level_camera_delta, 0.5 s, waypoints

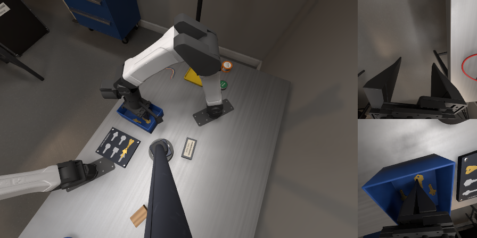R -143 601 234, -6 99 -10, -53 -11 -84, 0. L -665 512 -137, 0 100 6, 60 5 -79, 75. Camera 619, 0 93 36, 100 0 0

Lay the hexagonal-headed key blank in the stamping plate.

R496496504507498501515 L499500500500501501500
